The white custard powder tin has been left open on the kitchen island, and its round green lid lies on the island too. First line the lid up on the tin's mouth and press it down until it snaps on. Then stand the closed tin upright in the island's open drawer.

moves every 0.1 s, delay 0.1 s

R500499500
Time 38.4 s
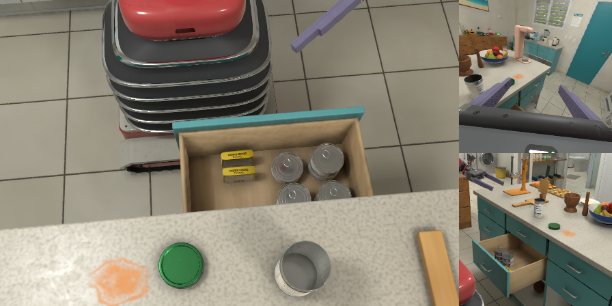C569 R513648363424531442439498579128

R497503494501499499500
R493509485502497498497
R489516474504495497500
R486522465506494495500
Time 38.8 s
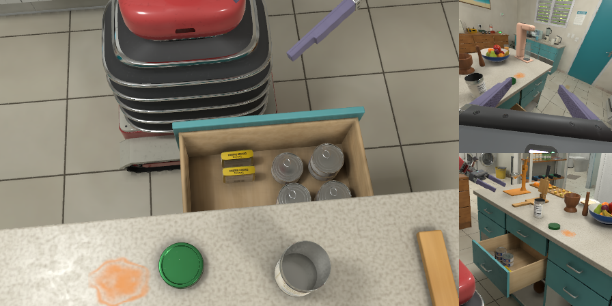C569 R511651359426533441437498577125

R483526459507492494500
R481528456508491494495
R481528456508491494500
R482529456508491494500
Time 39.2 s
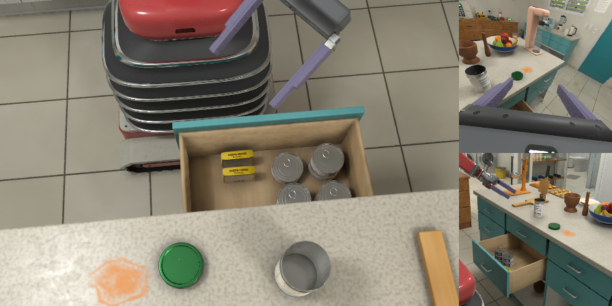C569 R503663341436545438429495570120

R482529456507491493500
R482528455507491493496
R482528456507491494500
R482529456508491494500
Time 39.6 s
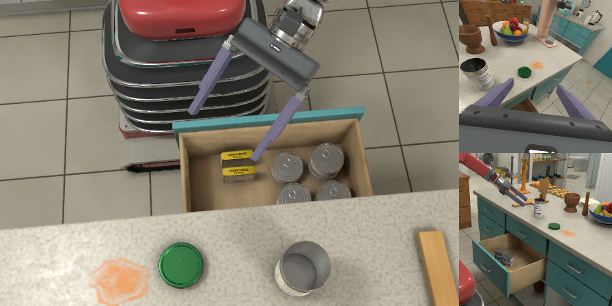C569 R496675323448558437420494560116

R483528456507491493500
R483528456507491493495
R483529457507491494500
R482530457507491494500
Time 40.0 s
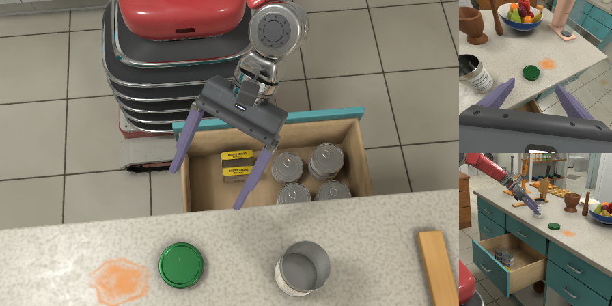C569 R488688304462569438413495549111

R483530458507491494500
R484529459507492494497
R487525465506493495500
R489520473504494496500
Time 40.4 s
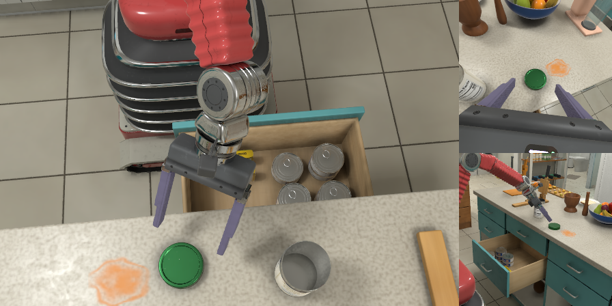C569 R481701287475578443408498538108

R493511483502496497500
R497504493
R500500498
hold
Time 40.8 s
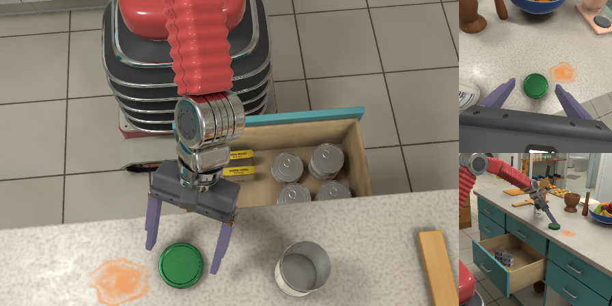C569 R479706281480581445406500534108

hold
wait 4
R500498500
hold
hold
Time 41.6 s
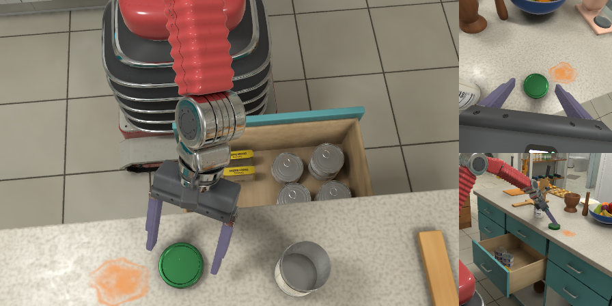C569 R479706281480581444406500534108

R500500500
R498506498
R496512496
R495516494
R496516494500500501480
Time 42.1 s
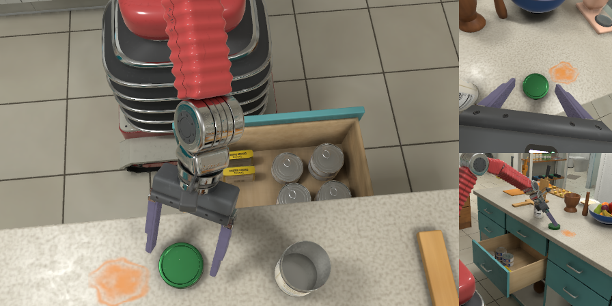C569 R478708280480581444406500534108

R497516494
R498512495
R498507497
hold
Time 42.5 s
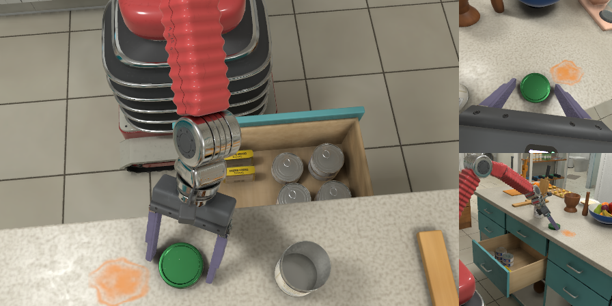C569 R477715277479581445406499534099

R500499500
R500499500500500500460
R500499500500500500460
R500499500500500500490
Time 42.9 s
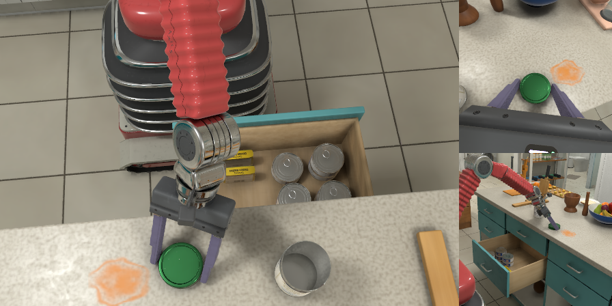C569 R477716277479581444406499534085

R500499500500500500490
R500499500500500500490
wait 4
R505489501500498500500
R511479501500496500500
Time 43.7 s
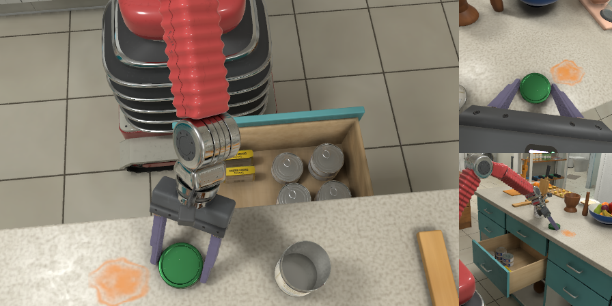C569 R477716277480581444406499534084

R517467502500495500500
R522461503501494500500
R526455503500492499500
R528455504500492499500
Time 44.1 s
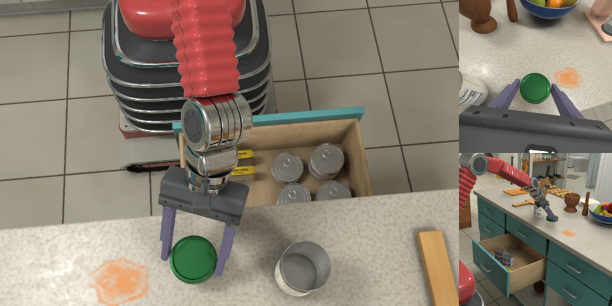C569 R485701278484581443403499526084

R531457505500492500500
R535461505500492500500
R539468505500492500500
R541474505500493500500
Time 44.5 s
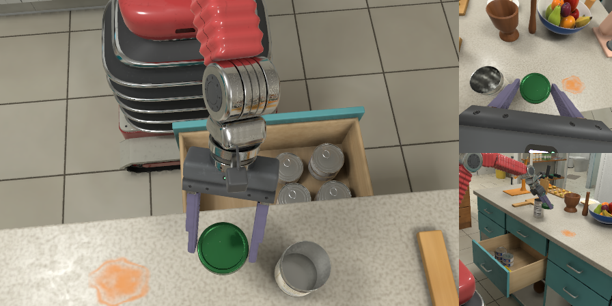C569 R499684280491581441401500514084

R536486505500494500500
R528494504500496499500
R516498502500498499500
hold
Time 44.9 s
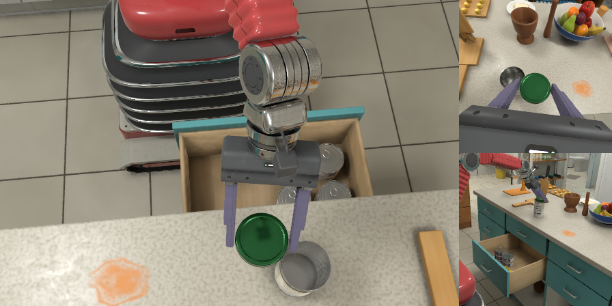C569 R511679282495581441400499507084

hold
R499500500
hold
hold
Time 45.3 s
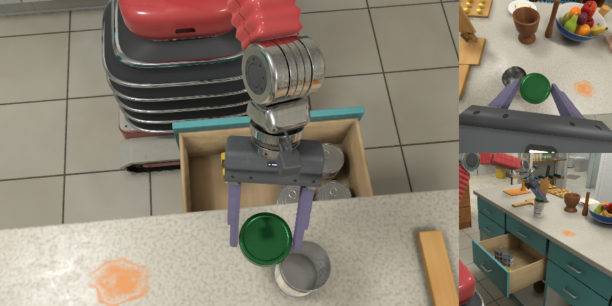C569 R513679282496581441400500507084

hold
R509499497498500500500
R520500494495500501500
R530501492492500501500
R533501491490499500500
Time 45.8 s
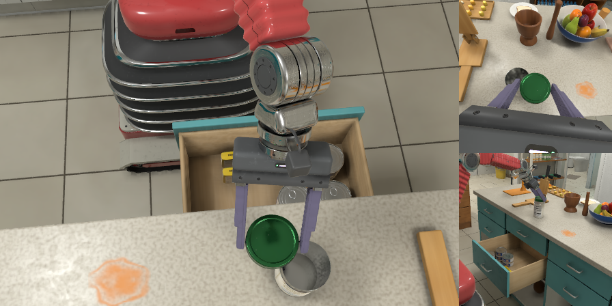C569 R517679281495579439400499507084

R527502490491499500500
R519504491494500500500
R510506493
R504506494
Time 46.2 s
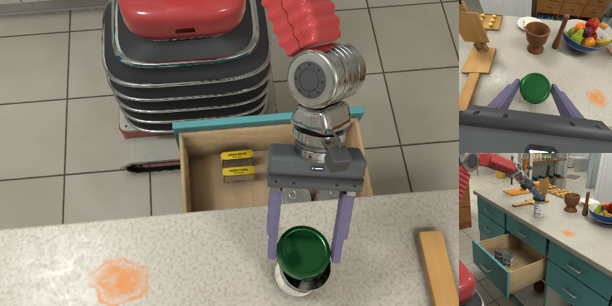C569 R527681278495572430400499506084

R500506495
R500505495
R499502495
R499500494
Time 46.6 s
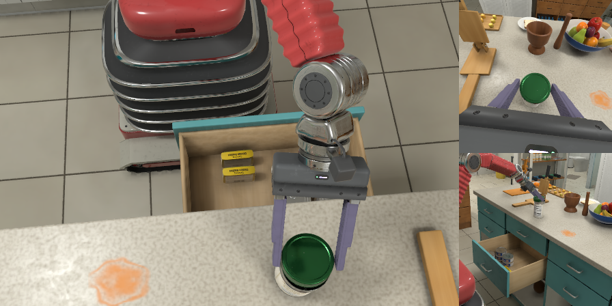C569 R529684275495571429400500506084

R499500495503500500500
R499501496506500500500
R499502496507500499500
R500503496508500499500
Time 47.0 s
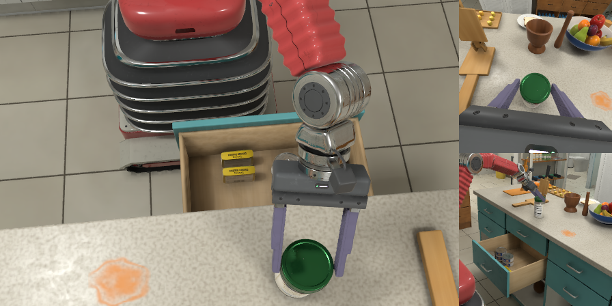C569 R529685273495574433400500506084

R500504497507500499500
R500505498505500500500
R500507499503500500500
R500508500
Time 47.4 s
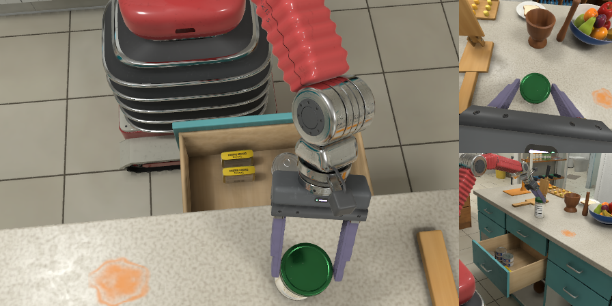C569 R529686272496580440400500506084

R500510500
R500514500
R500518500
R500521500
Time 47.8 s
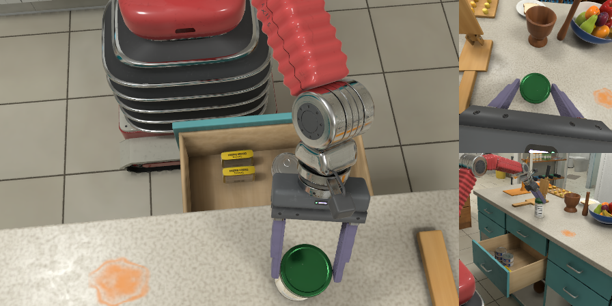C569 R529688272496580440400500506085

hold
R500518501
hold
hold
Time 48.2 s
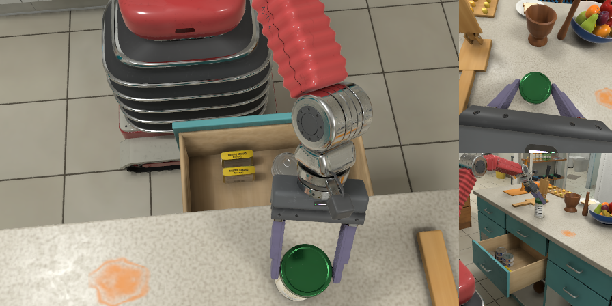C569 R529690271496579439400500507085

R499507501
R499500501
R499495501
R500490500
R500490499
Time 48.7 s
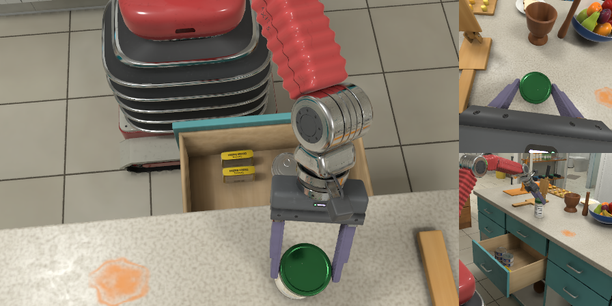C569 R529690272496581441400500506084

R500494500
hold
hold
R496492509
R492486519500501500500
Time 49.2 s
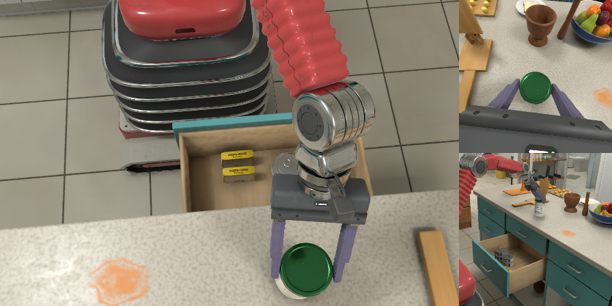C569 R529688272496581441400500506084

R486482531499503500500
R482484541500504500500
R479488547500504500500
R478495549500504500500
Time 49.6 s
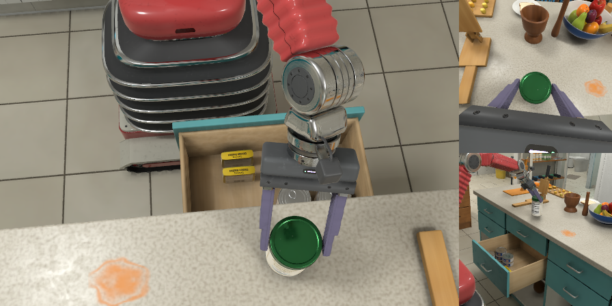C569 R524683284494580441400500510084

R478499551500504500500
R478499551501504500500
R479503550501504501500
R480509548501504501500
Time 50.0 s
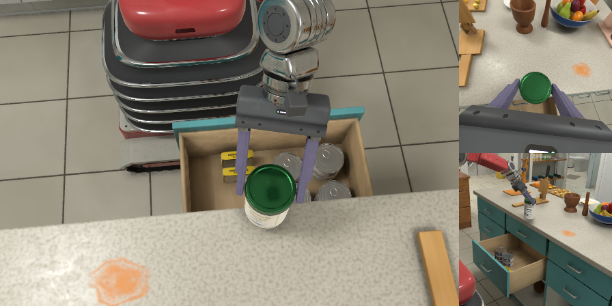C569 R514682305491580441401501515084

R482521542500504500500
R484534533500504500500
R490545521501504500500
R495550511501504500500
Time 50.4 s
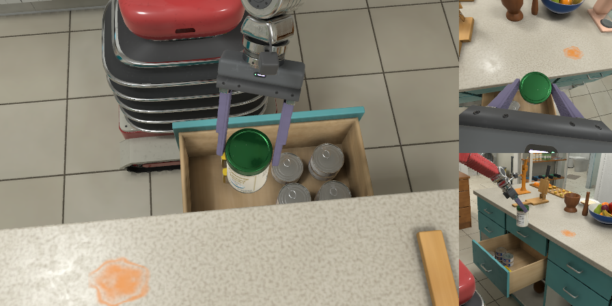C569 R506691322488580441402500521084

R498552504500504500500
R500552502500503500500
R500552501500503500500
R499552501500504500500
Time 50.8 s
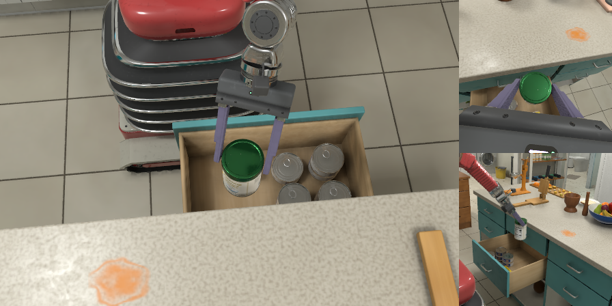C569 R505711325485580441403500526084

R499552501500504500500
R499553501500504500500
R499552501500504500500
R499552501500504500500
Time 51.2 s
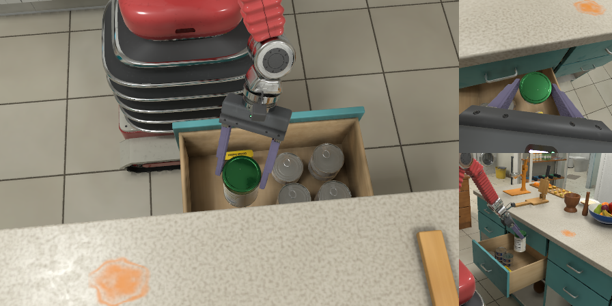C569 R505737325481579442405500531084

R499552501500504500500
R499552500500504500500
R499551500500504500500
R499549501500504500500
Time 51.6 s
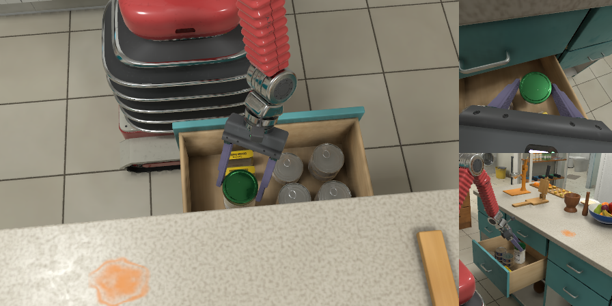C569 R504760325478579443407500537084

R500542501500503500500
R499532501500502500500
R499521501
R499514501500501500500
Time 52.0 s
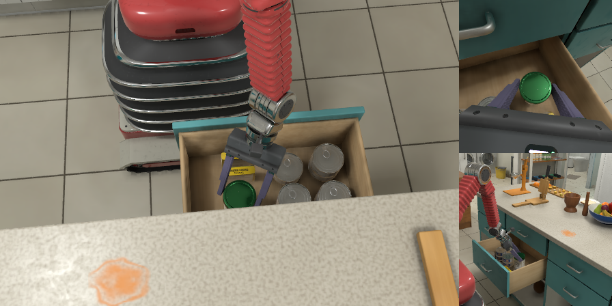C569 R504779325475579444409500541084

R500511500
R500509500
hold
R500502501
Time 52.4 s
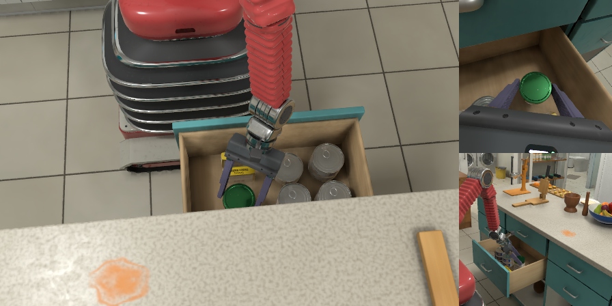C569 R504785325475579444409500542084

hold
hold
R500501501501500500512
R500499501501500500516
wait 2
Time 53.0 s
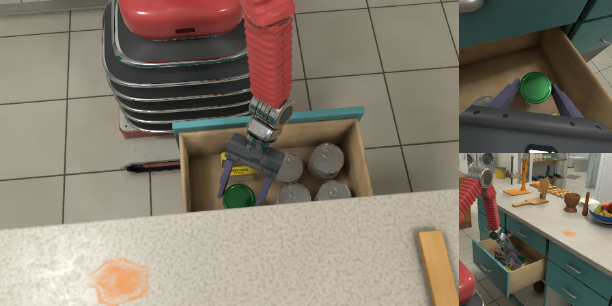C569 R504785325474579445409500542084

hold
hold
hold
R500497500
R500490500
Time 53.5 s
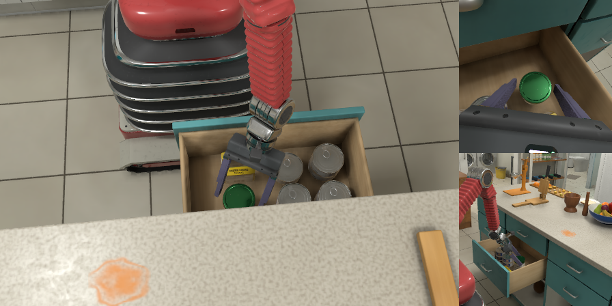C569 R504785325474579445409500542100

R500480501
R500469502
R501460504
R502456508
